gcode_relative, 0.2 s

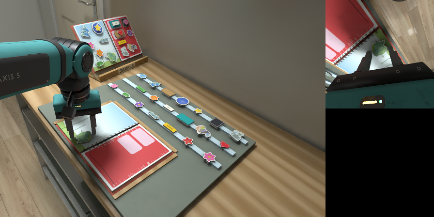R 571 260 48, 0 0 -100, -88 48 0, 48. Camera 345 -199 492, 64 50 -59, 66 -74 9

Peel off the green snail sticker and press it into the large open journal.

G91 G1 X8.2 Y0.3 Z1.4 A1.3 B-4.3 C-0.1 S8.3
